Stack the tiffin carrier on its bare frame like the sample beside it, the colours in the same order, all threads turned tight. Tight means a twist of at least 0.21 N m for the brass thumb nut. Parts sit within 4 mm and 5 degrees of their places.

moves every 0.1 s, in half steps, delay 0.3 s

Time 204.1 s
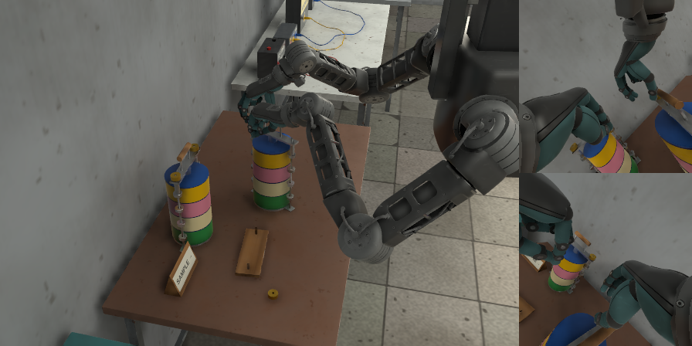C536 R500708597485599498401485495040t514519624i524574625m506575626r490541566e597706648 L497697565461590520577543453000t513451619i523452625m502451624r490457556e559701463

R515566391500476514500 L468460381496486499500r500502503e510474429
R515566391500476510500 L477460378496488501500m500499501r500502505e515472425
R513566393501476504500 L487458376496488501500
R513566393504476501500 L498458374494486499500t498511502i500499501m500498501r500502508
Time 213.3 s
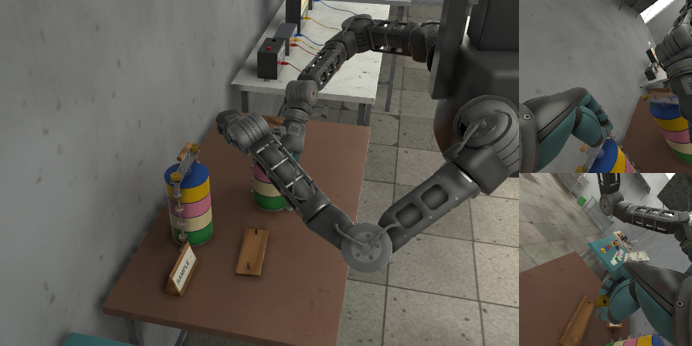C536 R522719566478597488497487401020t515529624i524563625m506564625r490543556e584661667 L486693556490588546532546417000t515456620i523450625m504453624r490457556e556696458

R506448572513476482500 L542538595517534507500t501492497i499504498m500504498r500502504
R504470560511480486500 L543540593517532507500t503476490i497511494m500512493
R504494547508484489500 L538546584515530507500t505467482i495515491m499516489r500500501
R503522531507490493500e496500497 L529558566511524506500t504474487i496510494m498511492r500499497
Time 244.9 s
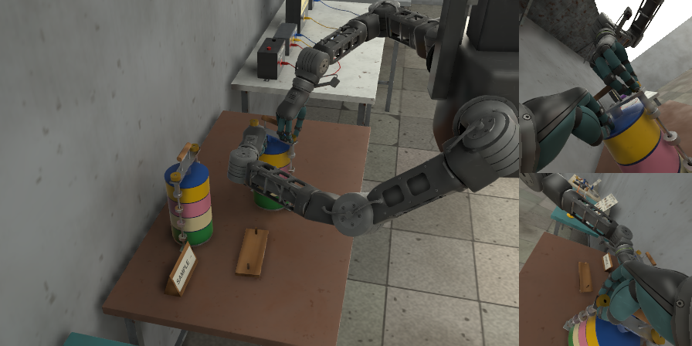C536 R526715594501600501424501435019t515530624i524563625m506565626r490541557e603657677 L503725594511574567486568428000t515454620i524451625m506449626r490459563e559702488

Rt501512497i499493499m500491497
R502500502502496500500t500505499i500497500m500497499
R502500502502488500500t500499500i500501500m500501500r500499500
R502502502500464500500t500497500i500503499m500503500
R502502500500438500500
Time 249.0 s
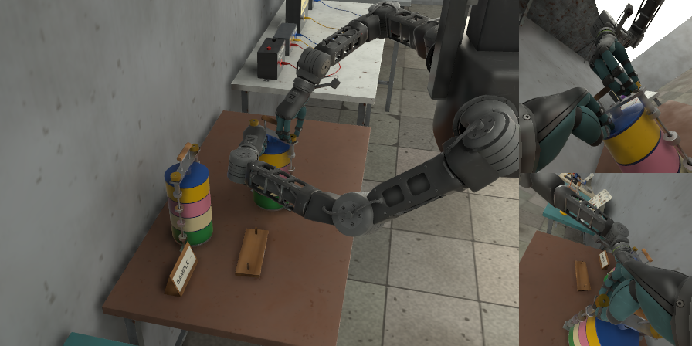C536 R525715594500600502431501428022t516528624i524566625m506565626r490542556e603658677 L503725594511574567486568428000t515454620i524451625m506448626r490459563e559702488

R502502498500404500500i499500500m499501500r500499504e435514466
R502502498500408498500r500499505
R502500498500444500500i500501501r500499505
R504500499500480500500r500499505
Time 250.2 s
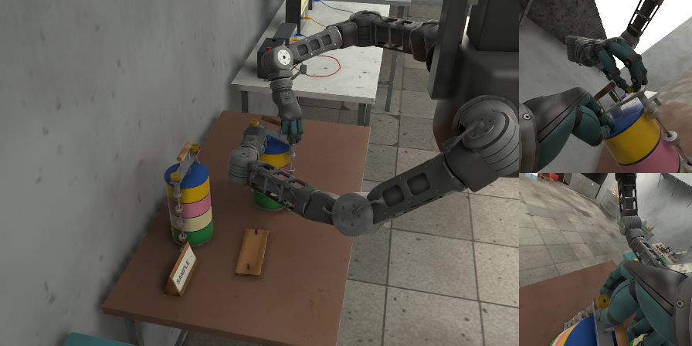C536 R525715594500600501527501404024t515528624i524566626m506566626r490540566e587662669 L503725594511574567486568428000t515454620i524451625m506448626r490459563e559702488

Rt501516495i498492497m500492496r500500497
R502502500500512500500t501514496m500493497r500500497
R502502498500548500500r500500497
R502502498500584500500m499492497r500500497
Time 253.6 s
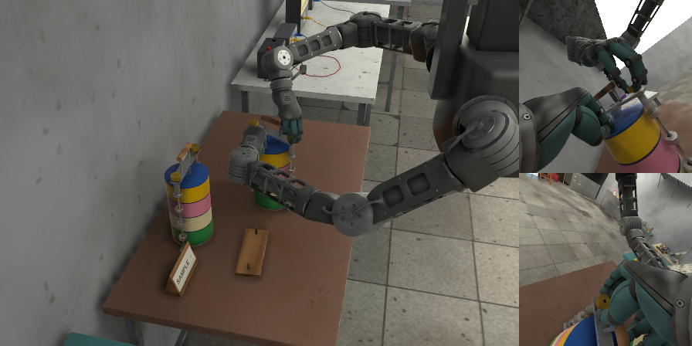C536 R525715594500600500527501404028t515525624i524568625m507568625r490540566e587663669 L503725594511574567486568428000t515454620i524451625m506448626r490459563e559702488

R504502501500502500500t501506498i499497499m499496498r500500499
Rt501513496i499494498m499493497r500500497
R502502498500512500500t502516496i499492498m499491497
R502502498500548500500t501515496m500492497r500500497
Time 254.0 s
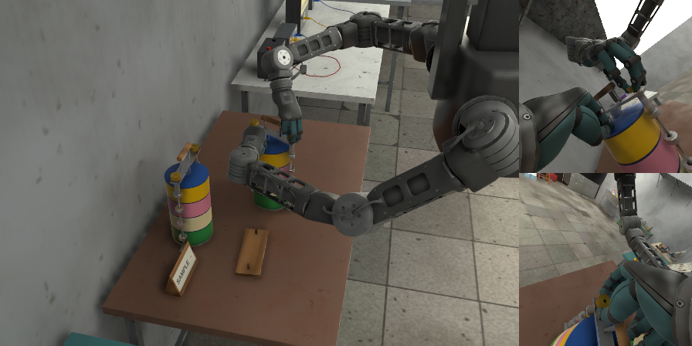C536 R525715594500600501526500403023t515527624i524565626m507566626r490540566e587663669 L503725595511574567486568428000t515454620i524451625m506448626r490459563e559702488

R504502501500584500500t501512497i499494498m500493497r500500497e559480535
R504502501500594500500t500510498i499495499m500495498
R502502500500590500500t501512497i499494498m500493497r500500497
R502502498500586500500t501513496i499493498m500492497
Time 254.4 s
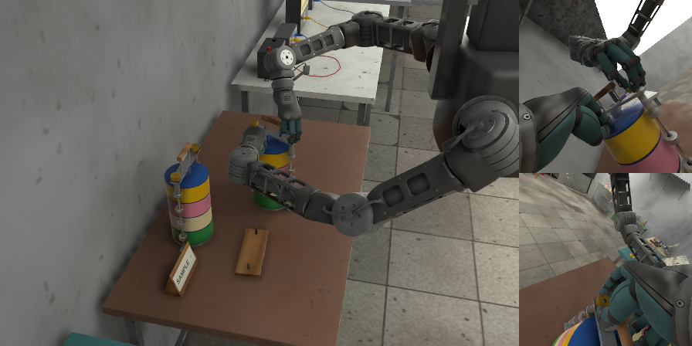C536 R525715594500600501502501400020t515529624i524564625m506564625r490541562e594661673 L503725594511574567486568428000t515454620i524451625m506448626r490459563e559702488

R502500498500582502500t501515496i499492498m500491497r500501497
R502500498498572502500r500501497
R502500500498546500500
R500500500500518500500t501512496i499494498m499493497r500501498
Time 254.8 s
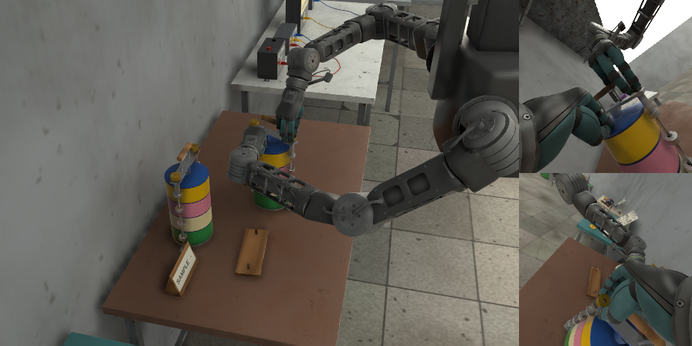C536 R525715594501600501441501419020t515529624i524564625m507565625r490541559e603658677 L503725594511573567486568428000t514454620i524451625m506448626r490459563e559702488

Rt501510497i499495499m499494498
Rt501513496i499495498m499493497r500501499
Rt501510497i499496499m500494498
R502502500500494500500t500504499i500499499m500498499
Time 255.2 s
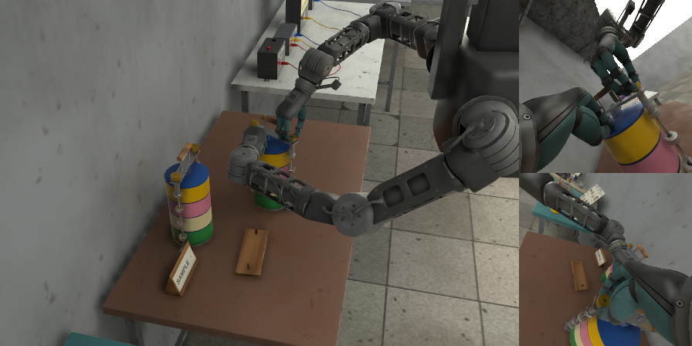C536 R525715594500600500421500438020t515529624i524564625m507565625r490542556e604658677 L503725594511574567486568428000t514454620i524451625m506448626r490459563e559702488

R502502500500486500500t500499500i500501500m500501500r500499500
R502502500500460498500t500497500i500503500m500503500
R502502498500436498500
R502502498498422500500m500502500
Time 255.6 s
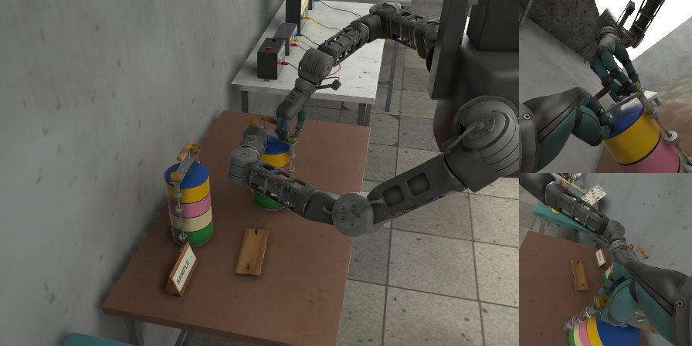C536 R525715594500600501424500435022t515528624i524565625m507565625r490543555e604658677 L503725595511574567486568428000t514454620i524451625m506448626r490459563e559702488

R504502499498416500500
R504500499500410500500i500501500r500500502
R502502498500404500500
R503500496500410500500r500499505
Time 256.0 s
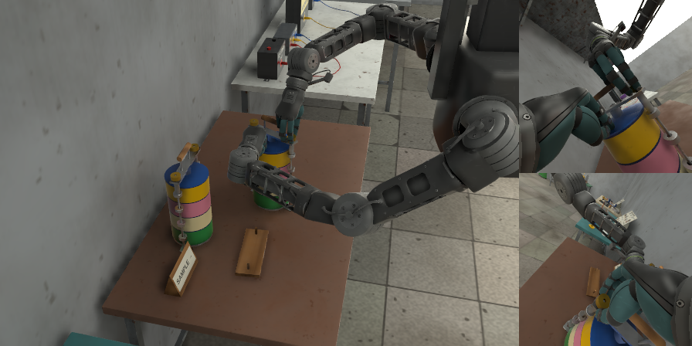C536 R525715595500600500467500405027t515526624i524567625m507568625r490542556e599660675 L503725595511573567486568428000t514454620i524451625m506448626r490459563e559702488

R503500496500444500500r500499505
R502500498500480500500r500499506
Rr500499505
hold
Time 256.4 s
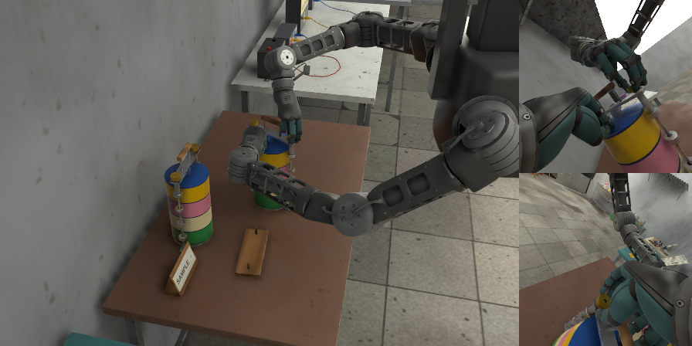C536 R525715594500600500523500403028t515526624i524568625m507568625r490541559e589663670 L503725595511574567486568428000t514454620i524451625m506448626r490459563e559702488

Rt500503500i500496500m500495500r500500502
R504504501
R506504501t500503500i500496500m500495500
R506504501500502500500t500503501i499500500m500500499
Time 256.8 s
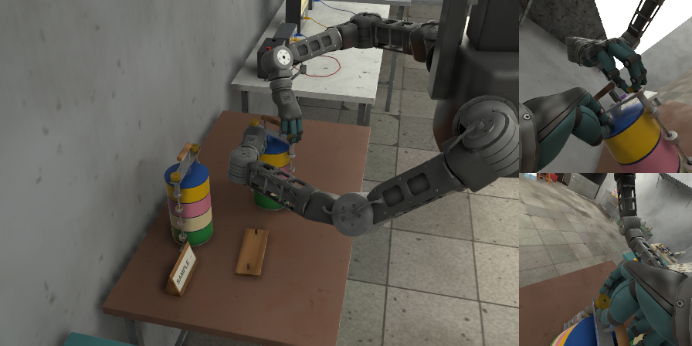C536 R525715594500600500526500403026t515526624i524567625m507567625r490540565e587663669 L503725595511574567486568428000t514454620i524451625m506448626r490459563e559702488

Rt500502500i499498500m500497499
R504502501502502500500t501508498i499495499m500494498r500500498
R504502499502512500500t502514496i499491498m499490497r500500497e505490505
R504504501500548500500t502515495i499491497
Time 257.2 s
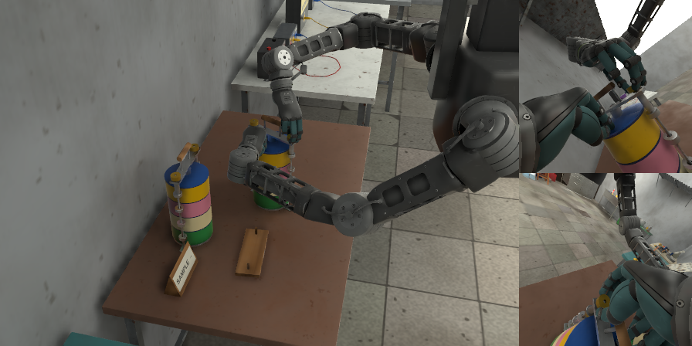C536 R525715595500600500525500403023t515528625i524566626m507566625r490540566e588663669 L503725595511574567486568428000t514454620i524451625m506448626r490459563e559702488

R504502501500582500500t502516495i499491497m499490496r500500497
R504502501500594500500r500500497
R504502501500592500500m500490497
R504502501500586500500r500500497
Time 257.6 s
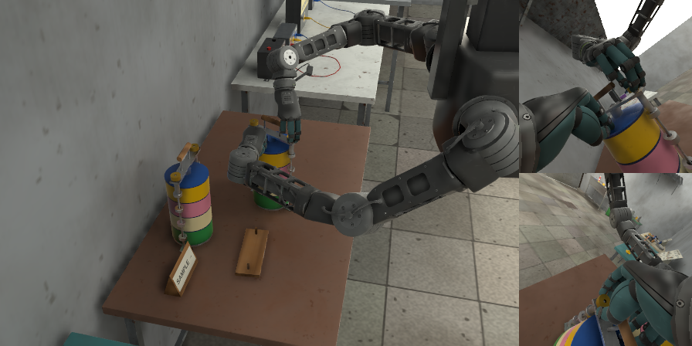C536 R525715595500600501503501400019t515530624i524564625m506564625r490540563e590662671 L503725594511574567486568428000t514454620i524451625m506448626r490459563e559702488

R504502501498582502500
R504502501498574502500
R504500501500548502500i498490497r500501498
R502500500500520500500
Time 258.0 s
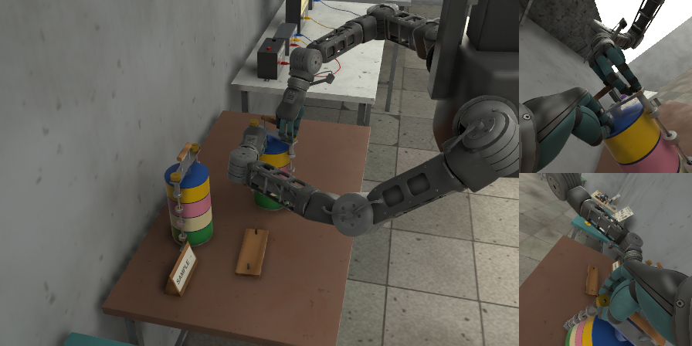C536 R525715594500600501436501423019t515530624i525564625m506563626r490540559e603659677 L503725594511574567486568428000t514454620i524451625m506448626r490459563e559702488

hold
Rr500501499
hold
Rt500512497i498493498m500493497
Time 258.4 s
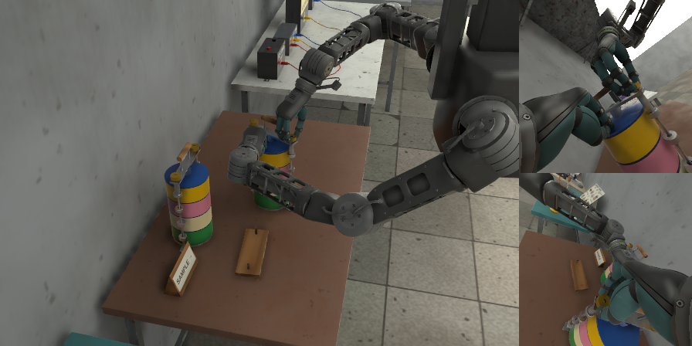C536 R525715594500600500421500438019t515530624i525564625m506563626r490541557e604659677 L503725594511574567486568428000t514454620i524451625m506448626r490459563e559702488

R504502499500494500500t500504499i499498499m500498499
R504502499500484500500t500499500i500501500m500501500r500499501
R504502499500460498500t500497500i501503500m500503500
R504502499500436498500i500503500m500503500
R502502498500422500500i500502500
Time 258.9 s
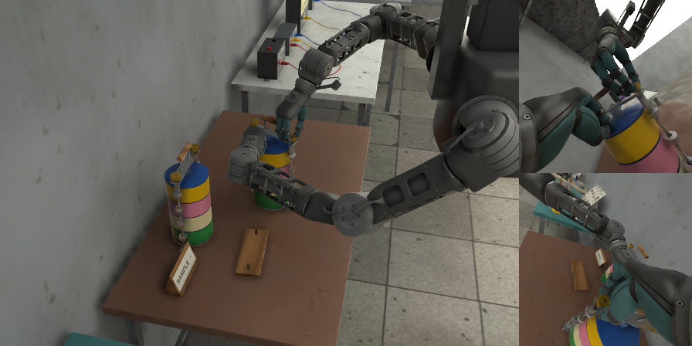C536 R525715595499600501425500434021t516529624i524565625m506564626r490542556e604659677 L503725595511574567486568428000t514454620i524451625m506448626r490459563e559702488

R502502498500414500500i500501500m500501500
R502500498500408500500m500502500r500500501
R502500498500402500500r500499504
R502500498500410500500t500499500i499500500r500499506e437512465
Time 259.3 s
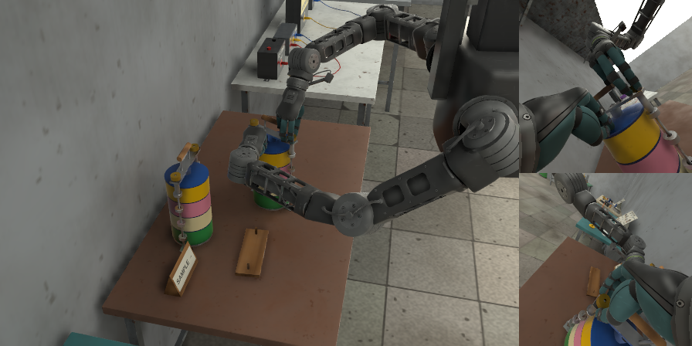C536 R525715595500600501468501405026t515526624i525568625m506567626r490541557e599660675 L503725595511573567486568428000t514454620i524451625m506448626r490459563e559702488

R502502498498446500500r500499506
Rr500500504
Rr500500503
hold
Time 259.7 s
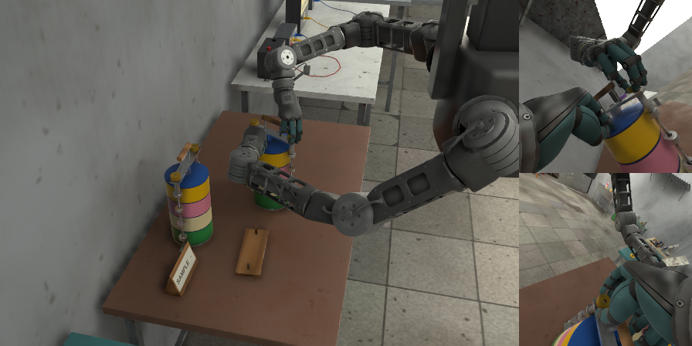C536 R525715595500600500525500403028t515526624i524568625m506569626r490540563e588663669 L503725595511574567486568428000t514454620i524451625m506448627r490459563e559702488

hold
hold
hold
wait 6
R502500498502500498500t500501500i500498500m501497499
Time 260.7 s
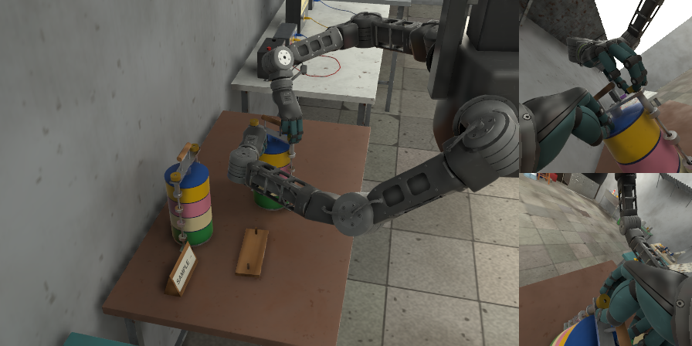C536 R525715595500600500526500403028t515526624i524568625m506569626r490540566e588663669 L503725595511573567486568428000t514454620i524451625m506448627r490459563e559702488

Rt500504500i500496500m501494499
R504500499500502500500i500495500
Rt500504500i500495500m500498500
R504502501500502500500t500499500i499500500
R502502498500508500500t501506499i499498499m499496499r500500499
R502502498500544500500t501512497i499495498m499493498r500500497
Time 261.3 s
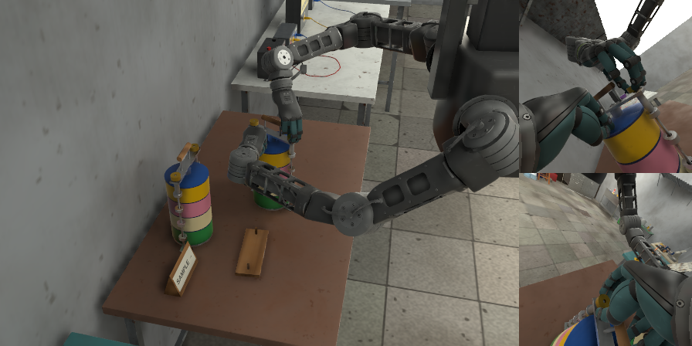C536 R525715595500600501525501403022t515528624i524565625m507565625r490540566e588663669 L503725595511573567486568428000t514454620i524451625m506448627r490459563e559702488

R504502501500580500500
R504502501500594500500i500494499r500500497
R502502498500590500500t501512497i499493499m500492497r500500497
R502500498500586500500t501514496i499492498m500491496
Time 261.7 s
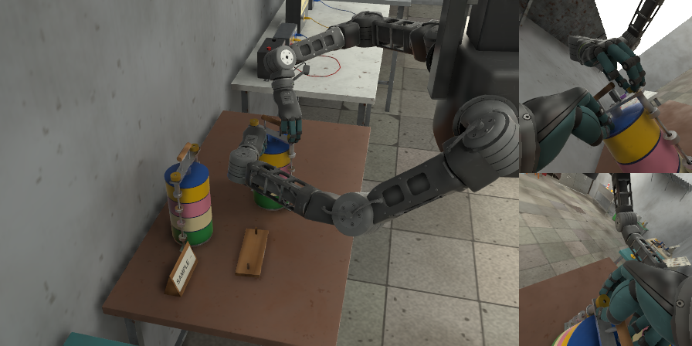C536 R525715595500600501504501400020t515529624i523564625m506565625r490540564e594662673 L503725595511573567486568428000t514454620i524451625m506448627r490459563e559702488

R504500499500584502500t501516495m500490496r500500497
R504502499500576502500
R502500500498548500500r500501497
hold
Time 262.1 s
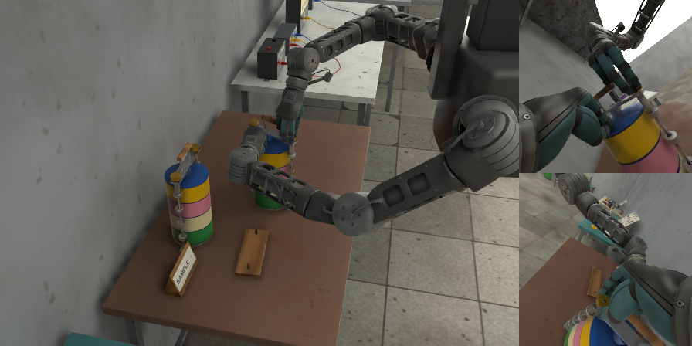C536 R525715595500600502443502418020t515529624i524563625m506565625r490540561e603659677 L503725594511573567486568428000t514454620i524451625m506448627r490459563e559702488

R502500500500504500500t501513496i499494498m500492497r500501498
Rt501511497i499495498m500493497r500501499
hold
Rt501511497r500501499
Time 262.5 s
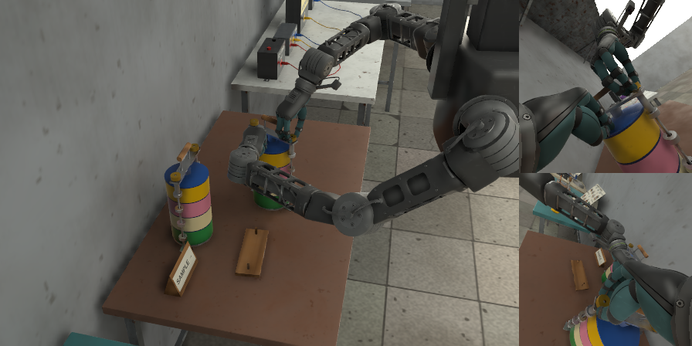C536 R525715595500600501422501438019t515530624i524563625m506565625r490541557e604659677 L503725594511573567486568428000t514454620i524451625m506448627r490459563e559702488

Rr500501499
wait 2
R502500500500494500500t501507498i499497499m499496498
R502500500500484500500t500501500i500499500m500499500
R502502500500458500500t500498500i500502500m500502500
R502502500500434498500t499497500i500503500m500503500
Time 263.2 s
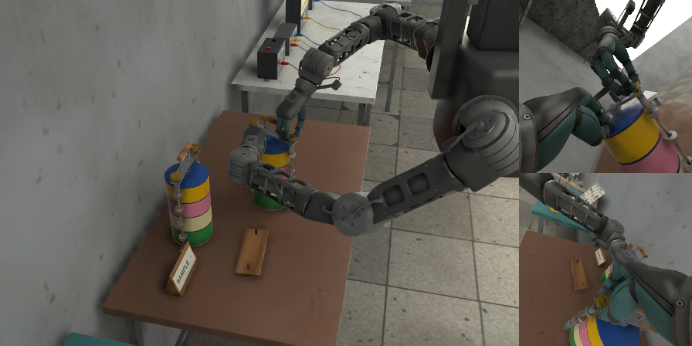C536 R525715595500600501422501438020t515529624i524564625m507565625r490543556e604659677 L503725594511574567486568428000t514454620i524451625m506448627r490459563e559702488

R502502500500420498500m500503500
R504500499500412500500
R505500497500406500500
R502502498500402498500e433512466
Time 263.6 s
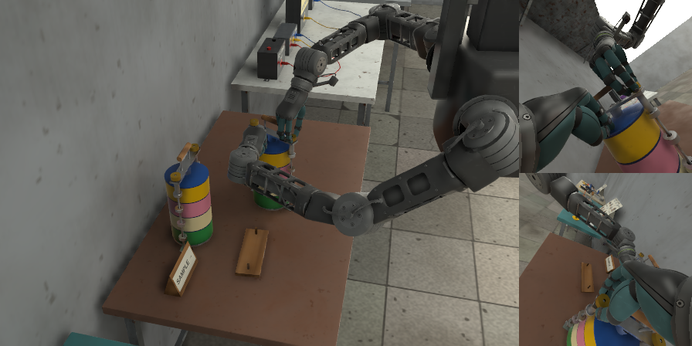C536 R525715595501600501448501415026t515527624i524567625m507567625r490543556e601660676 L503725595511574567486568428000t514454620i524451625m506448627r490459563e559702488

R502502498498414498500r500500501
R502500498498450500500r500498505
Rr500499505
Ri500501500r500499505
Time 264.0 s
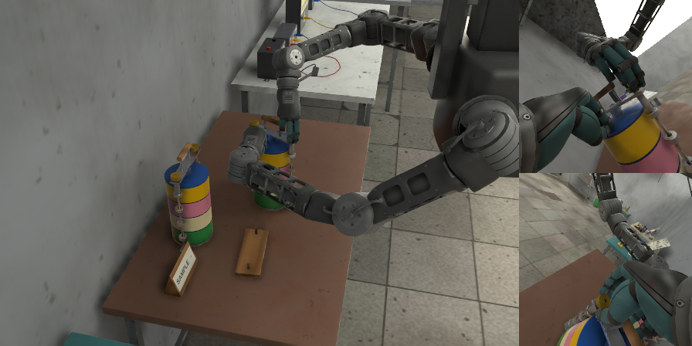C536 R525715595500600501505501400027t515526624i524568625m507569625r490543556e592663672 L503725595511574567486568428000t514454620i524451625m506448627r490459563e559702488

Rt500499500r500499505
Rr500499505
hold
hold
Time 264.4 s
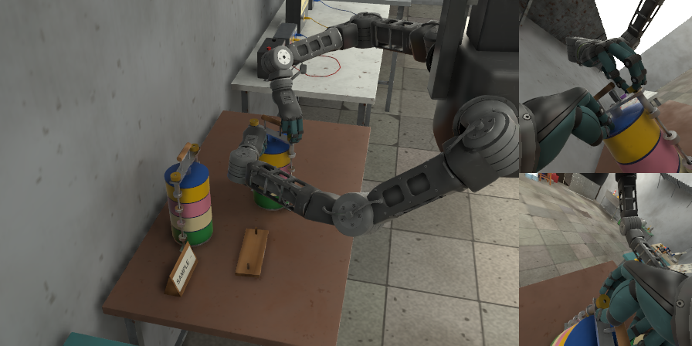C536 R525715595500600500527500404027t515526624i524568625m507569625r490541561e587663669 L503725595511574567486568428000t514454620i524451625m506448627r490459563e559702488

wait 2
Rt500501500i500499500m500498500
Rt500505500i500496500m500495500
R502502498500502500500m500495500
Rt500504500i499495500m500497500
R502502500500502500500t501500500i499500500
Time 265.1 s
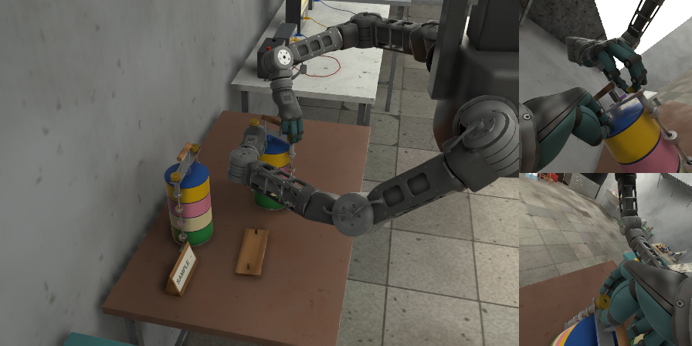C536 R525715595500600501526501404027t515526624i524568625m507568625r490540566e587663669 L503725594511573567486568428000t514454620i524451625m506447627r490459563e559702488

Rt501506498i499498499m499496498r500500499
R504502499500508500500t501513496i499494498m499493497r500500497
R504502499500544500500t501517495i499491498m499491496
R502502498500582500500i499492498r500500497
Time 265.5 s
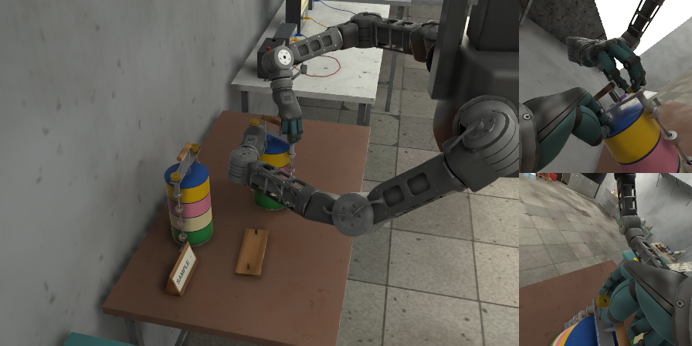C536 R525715595500600501525501403023t515528624i524566626m507566626r490540566e587663669 L503725594511573567486568428000t514454620i524451625m506447627r490459563e559702488

R504502501500594502500r500500497
R502502500500590502500
R502500500498586500500r500500497
R502500498498582500500
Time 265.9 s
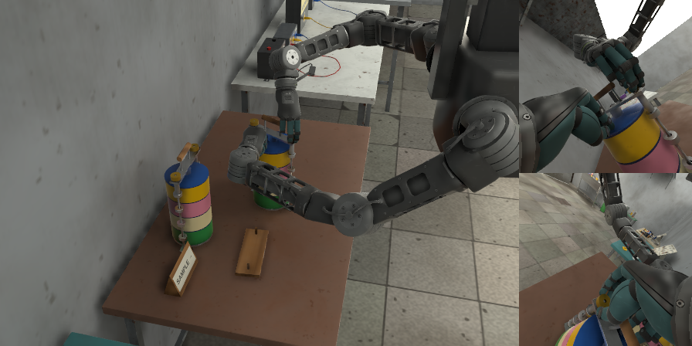C536 R525715595500600501486501401020t515530624i524565625m506564625r490540562e597661674 L503725594511573567486568428000t514454620i524451625m506447627r490459563e559702488

R502500498500576500500r500501497
R502500500500550502500
hold
R500500500500504500500r500501499
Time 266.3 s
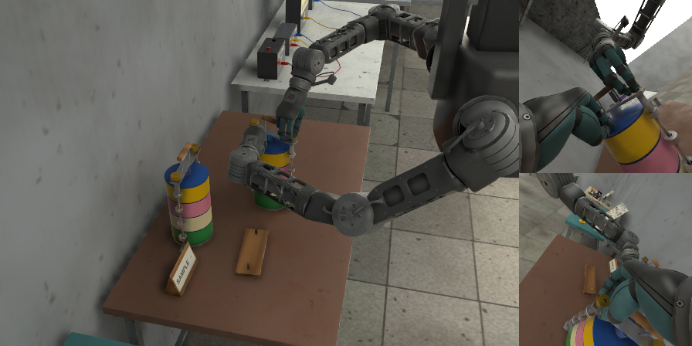C536 R525715595500600501437501422020t515530624i524565625m506564625r490540559e603659677 L503725594511573567486568428000t514454620i524451625m506447627r490459563e559702488

hold
hold
R502500500500494500500t501512497i499494498m500494498r500501499
R502502500500484500500t500505499i500498499m500498499
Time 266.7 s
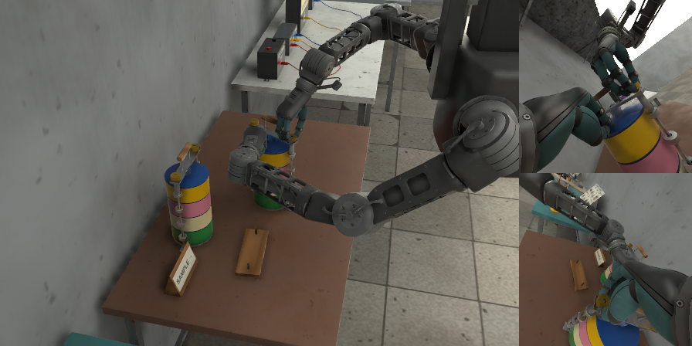C536 R525715595500600501421500438020t515530624i524565625m506564625r490542557e604659677 L503725594511573567486568428000t514454620i524451625m506447627r490459563e559702488

R502502500500458498500t500499500i500501500m500501500r500499500
R502502498500434498500t499497500i500503500m500503500r500499501
R502502498500420500500
R504502499500412500500
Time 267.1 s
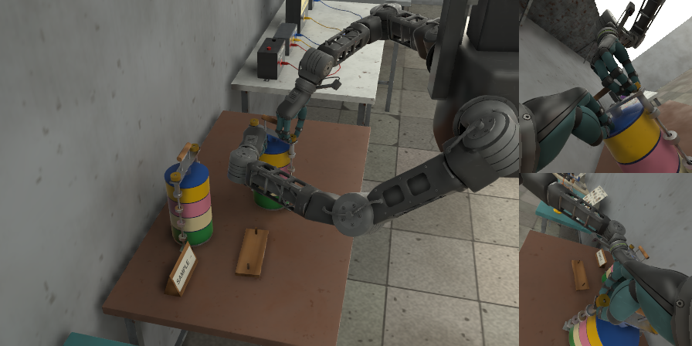C536 R525715595500600501427500432021t516529624i524566625m506564625r490543556e604659677 L503725594511573567486568428000t514454620i524451625m506447627r490459563e559702488

R502500498500406500500
R502500498500402500500
R502500498500414500500r500500501e437512465
R502502498500450498500t500499500m500501500r500499504
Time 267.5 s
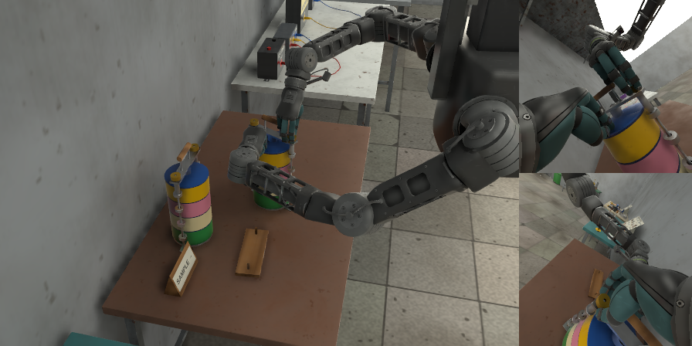C536 R525715595500600501478501403026t515527624i524568625m506567625r490542557e596662674 L503725595511574567486568428000t514454620i524451625m506447627r490459563e559702488

hold
Rr500499504
Rr500499504
Rt500504500i500496500m501495500r500499505
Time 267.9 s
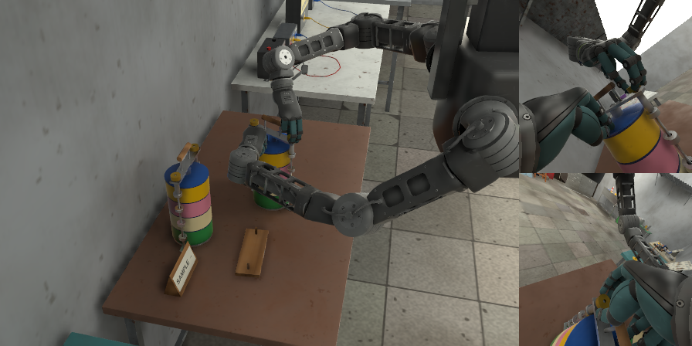C536 R525715595500600501525501403026t515526624i524568625m506567625r490542558e588664669 L503725594511574567486568428000t514454620i524451625m506447627r490459563e559702488

R504500499498502502500r500500504
Ri500496500m501500500
R504502501500502500500t501500500i499500500m500499499
Rt501506498i499497499m499495498r500500499
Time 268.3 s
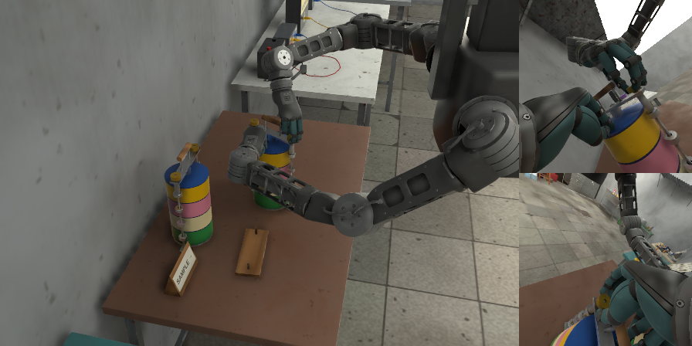C536 R525715595500600501526501403024t515528624i524566625m506567625r490540565e588664669 L503725594511574567486568428000t514454620i524451625m506447627r490459563e559702488

R502502500500502500500t501511497i499495498m499492497r500500497
R502500500500518500500
R502500500500556500500m500493498r500500497
R504500501500588500500i499495499r500500497
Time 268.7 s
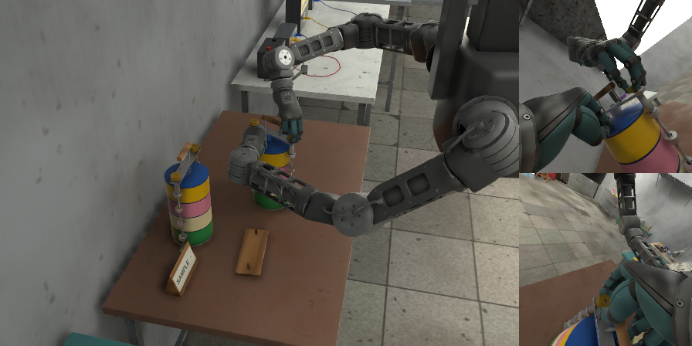C536 R525715595500600500525500403021t515529624i523565625m506566625r490540566e588664669 L503725594511574567486568428000t514454620i524451625m506447627r490459563e559702488

R504500501500594500500t501511497i499494499m500493498r500500497
R502500500498590500500t501512497i499493499m500491497r500500497
R502500500498586502500t502514496i499492498r500501497
R504500501500582502500t501514496
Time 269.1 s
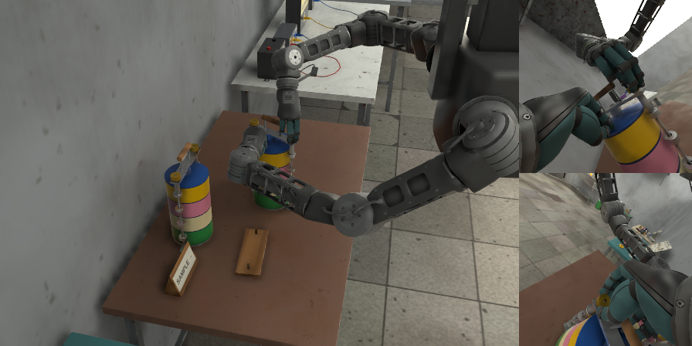C536 R526715595500600501481501402020t515530624i524565625m506566625r490540561e598661675 L503725594511573567486568428000t514454620i524451625m506447627r490459563e559702488

R502500498500568500500r500501498
R502500500498540500500t501513496r500501498
R502500500
Rt501509498i499495499m500493498r500501499
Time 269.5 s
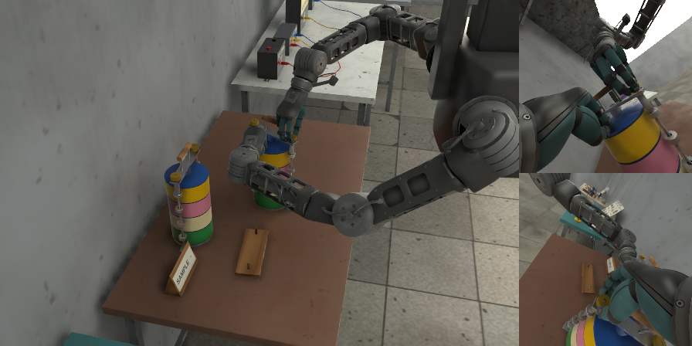C536 R526715595499600501428500430020t515531624i524565625m507566625r490541558e604660677 L503725594511573567486568428000t514454620i524451625m506447627r490459563e559702488

Rt501511497i499494498m499492497
Rt501507498i499496499m500495498
R502500498500494500500t500502500i500499500m500499500
R502500498502480500500t500499500i500502500m500502500
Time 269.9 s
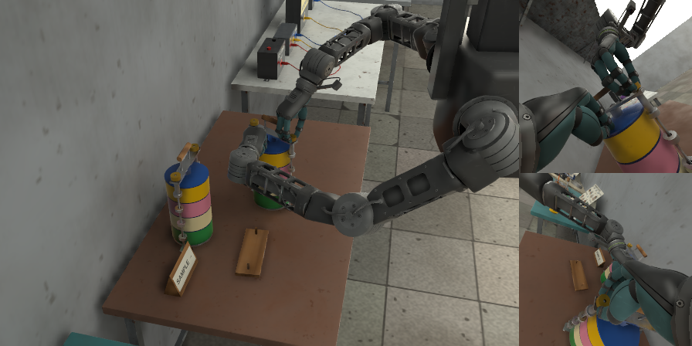C536 R526715595499600500421499439020t515530624i524564625m506566626r490543556e605660678 L503725595511573567486568428000t514454620i524451625m506447627r490459563e559702488

R502502498502454500500t500498500i500503500m500503500
R502502498500434498500
R502502500500420498500
R502502498500412500500
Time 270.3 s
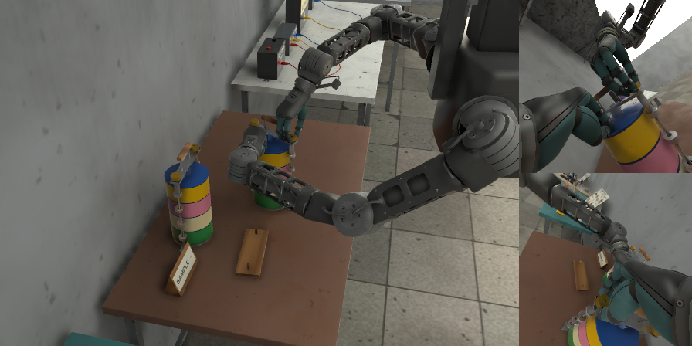C536 R526715595499600501432500426024t515528624i524566625m506567626r490543556e604660677 L503725595511573567486568428000t514454620i524451625m506447627r490459563e559702488

R502502498500406500500r500499501
R502502498500402500500t500499500r500499503e435514466
R502500498498416500500r500498504
R502500498500454500500r500499505
